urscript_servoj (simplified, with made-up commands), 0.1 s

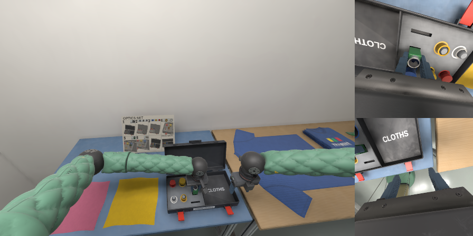R joints 93 65 -123 134 -112 67 -114, 503 -296 182, 0 0 -100, 13 -99 0, 70. L joints 60 21 -94 108 58 -85 97, 564 -94 69, 0 1 -100, -13 99 1, 28. Torso joints 858. Base. Camera 153 -3 836, 83 2 -55, 2 -100 0
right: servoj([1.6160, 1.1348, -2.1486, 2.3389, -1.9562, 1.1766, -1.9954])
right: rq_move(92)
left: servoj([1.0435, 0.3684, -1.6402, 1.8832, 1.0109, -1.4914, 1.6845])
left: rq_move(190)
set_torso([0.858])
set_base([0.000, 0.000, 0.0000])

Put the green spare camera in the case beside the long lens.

left: servoj([1.0403, 0.3693, -1.6418, 1.8803, 1.0076, -1.4883, 1.6824])
left: rq_move(218)
set_base([0.000, 0.000, -0.0001])
